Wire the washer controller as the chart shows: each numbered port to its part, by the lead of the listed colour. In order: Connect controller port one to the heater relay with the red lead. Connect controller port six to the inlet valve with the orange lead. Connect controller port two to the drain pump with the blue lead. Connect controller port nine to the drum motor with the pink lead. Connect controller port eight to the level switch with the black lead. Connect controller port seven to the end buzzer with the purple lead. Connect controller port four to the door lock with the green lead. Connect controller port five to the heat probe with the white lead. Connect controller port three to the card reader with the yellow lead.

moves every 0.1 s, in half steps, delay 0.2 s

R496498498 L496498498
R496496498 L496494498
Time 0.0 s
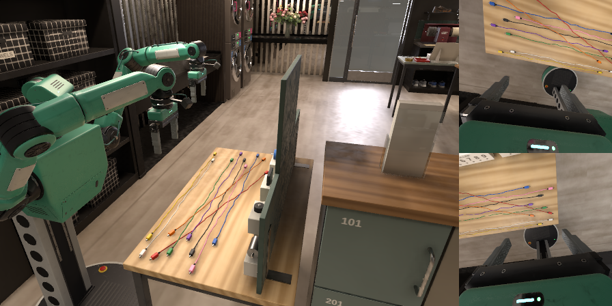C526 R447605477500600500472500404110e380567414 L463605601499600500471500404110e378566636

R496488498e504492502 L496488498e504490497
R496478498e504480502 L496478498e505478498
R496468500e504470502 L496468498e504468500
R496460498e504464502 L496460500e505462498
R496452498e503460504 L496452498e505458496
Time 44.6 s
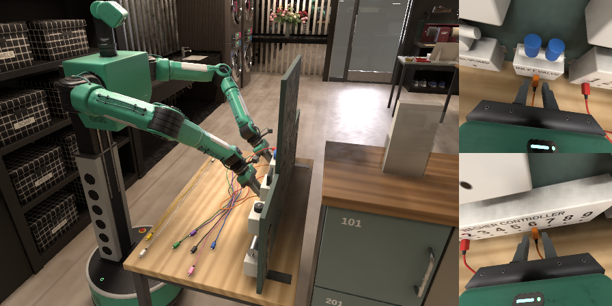C526 R532687530562576481469501405028e443587488 L552689601561576480469500405028e486589682

R407446486499520502500 L433436548500476500500
R414460469500528500500 L448454549500470500500
R427472458500534500500 L466470545500464500500
R444488451499538502500 L480488541500462500500
R457500449499538502500 L492498536500462500500e504502493
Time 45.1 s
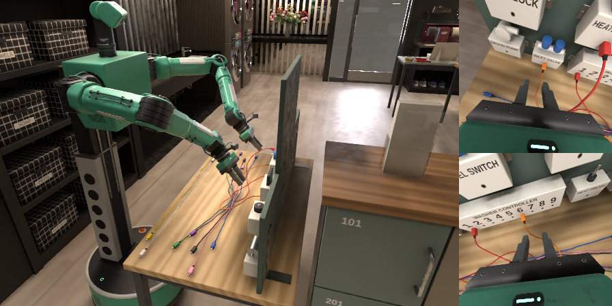C526 R509673527557576470453501412028e437578477 L536674613564576492488499401028e481583695

R468508446500538500500 L496506537500462500500
R474510447500536500500e495510493 L500506534500462500500
R477510446499536502500 L500510534502462501500
R477510446497538501500 L501510532500464500500
R477512446500538500500 L502512530500464500500
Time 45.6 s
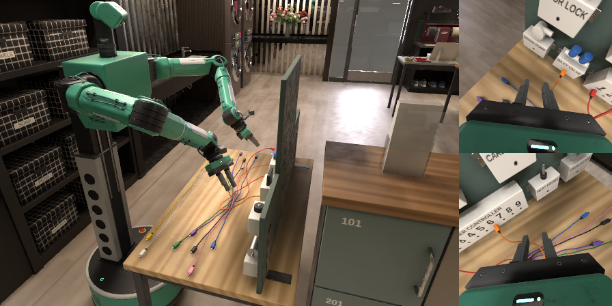C526 R501673515545577455428501430028e435580474 L535674622563576512520499402028e482584694

R478514449500536500500 L502514530500464500500e508516477
R478512449500536500500 L502512530501462498500e508514477
R478512449500536500500 L502512530501464498500e507516479
R476512448500536500500 L502514530500464500500e505518482
R476512448498538499500 L501514532500462500500e504516484
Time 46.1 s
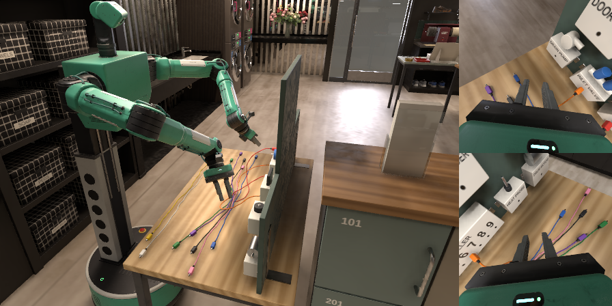C526 R495677499525577441408500462028e432584470 L536679632554576535555500416028e483589689

R477512451500538500500 L500512530500462500500
R477512451500536500500 L500512530500464500500
R477514451500536500500 L500516530500464500500
R478518454500536500500 L500522530500464500500
R478532454500536500500 L500534530500464500500
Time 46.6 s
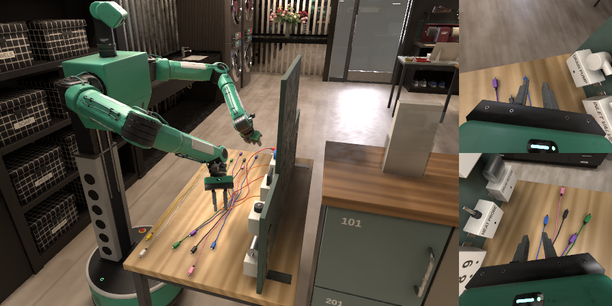C526 R489681486503577436400500495028e429589467 L537683640539577551580500440028e484594686

R478546454500534500500 L498544529498466499500e504530472
R481550460500528500500 L501548523499472497500e502532471
R486544472500520500500 L500542516501478498500
R492526486498510499500 L497526510500488500500
hold
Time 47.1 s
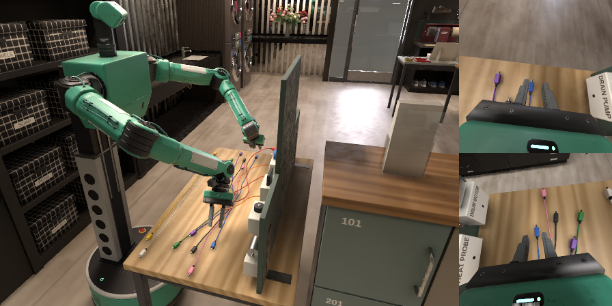C526 R484692474484577438403500525028e428597467 L538694647522577560594499466028e484602681

R497498501500500500500
hold
hold
L498498499
R497498501
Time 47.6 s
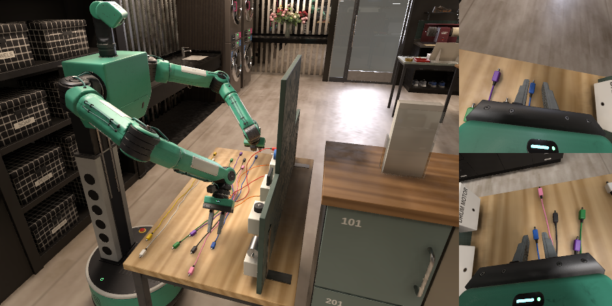C526 R483694473482577439404500528028e428598467 L538696648520577561595499469028e484603680

L498498499
L500498500
hold
hold
hold
R497522489 L493522496500502500500
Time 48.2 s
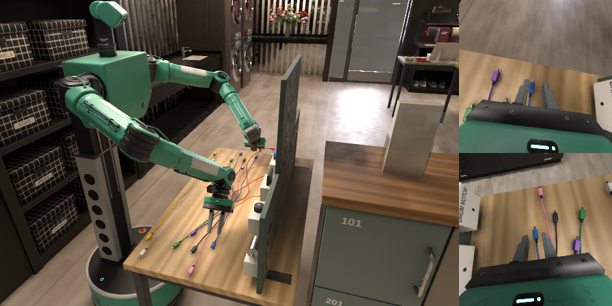C526 R483694473482577439404500528028e428598467 L538696648520577561595499469028e484603680

R495546479 L489544496500506500500
R496552477 L489550499
R497540485 L495540504500502500500
R495522493 L498522504
L497506501
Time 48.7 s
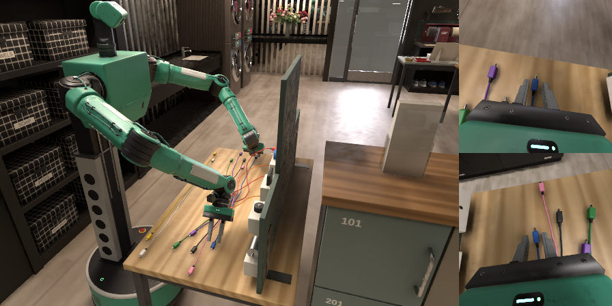C526 R483704469482577439404500528028e427604469 L537706648521577561594500467028e483608678

hold
hold
R500498500500502500500
hold
R497498501500500500472 L499498502500500500472
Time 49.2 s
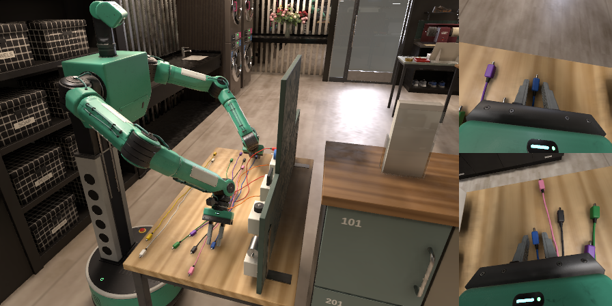C526 R483705468482577439404500528028e427605469 L537707648522577560594500467028e483609677

hold
hold
hold
hold
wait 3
R500498500
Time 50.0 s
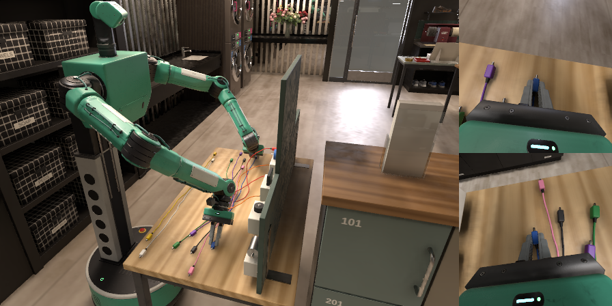C526 R483705469482577439404500528013e427605469 L537707648522577560594500467013e483609678

hold
R499498502
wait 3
R500472509500496500500 L498468499500504500500e507476504
R506442519498490499500 L499438497500510500500
R510420535498484499500 L499420497500516500500
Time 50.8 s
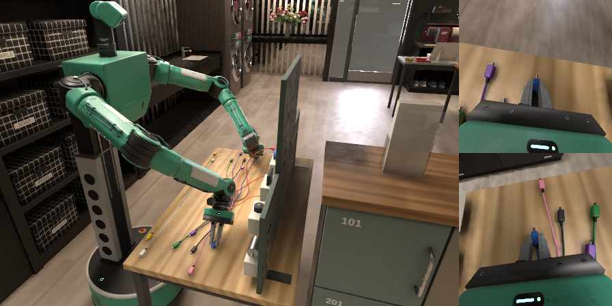C526 R483705469482577439404500528013e427604469 L537707648522577560594500466013e483607678

R515416552500478500500 L501420498502522501500
R523436570500470500500 L504438497502530501500
R530464583500464500500 L507464495500536500500e496472523
R533484589500462500500 L508480493500538500500e497476519
R537488591500462500500 L507484495500538500500e495480522
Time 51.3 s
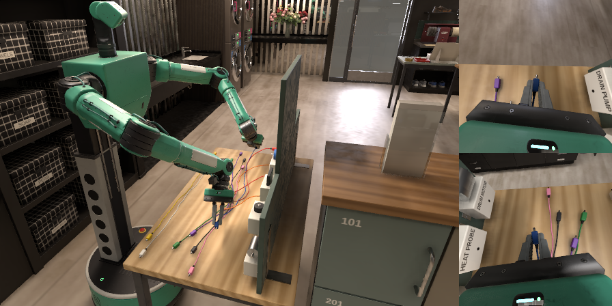C526 R488687482496577436400501507013e431593470 L538689647534577555585500447013e483596688

R533492591500462500500 L506484494500538500500e493482526
R532490592500462500500 L505484496500538500500
R533490591500462500500 L506484494500538500500
R534490592503462499500 L504488493500540500500
R534492592503462499500 L505488491500540500500
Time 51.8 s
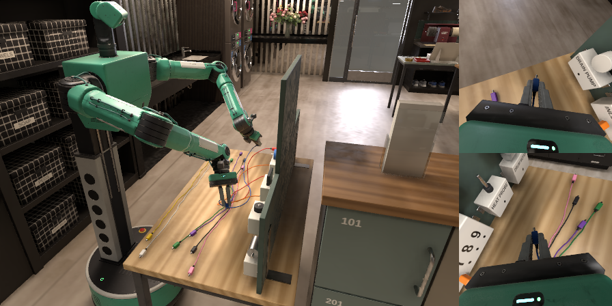C526 R497684504516576437403500476013e438591479 L540685645549577541564500423013e481591694

R533490593500462500500 L505488491500538500500e490482522
R533490593500462500500 L505490491500538500500
R532490592501462498500 L503490490500538500500
R532492592501462498500 L502490492500538500500
R532490592500460500500 L503488490500538500500
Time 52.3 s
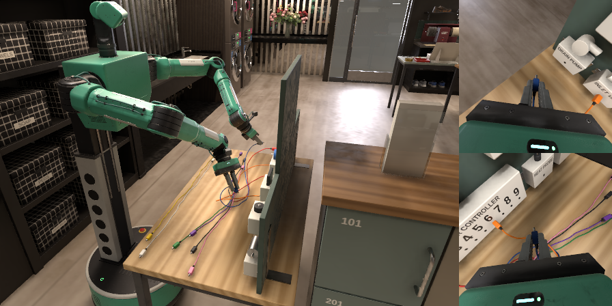C526 R507682532538577448419500441013e446590495 L542683643561577519529500404013e476586704

R533490593500460500500 L504490489500540500500
R532490592501462498500 L506492489502540501500
R534494592503462499500 L506496489502538501500e484504521
R542500587503462499500 L511500488500536500500e492504511
R556516565500468500500 L524516486500530500500
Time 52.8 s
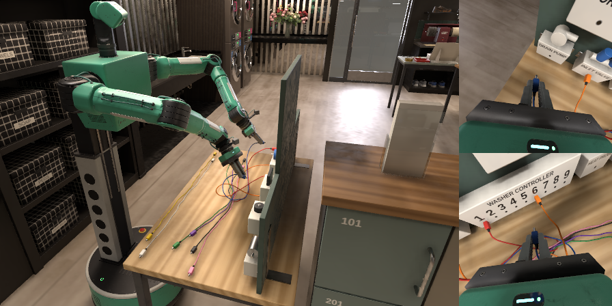C526 R516680558554576464445500416013e450589508 L544681641564577496493501400013e471585711

R568534537500474500500 L540534481500524500500
R574544506501482498500 L554548477500516500500
R570548484501488498500 L558554477500508500500
R558542477501494498500 L550548479500504500500
R542530482503496499500 L535534485501504498500e526524448
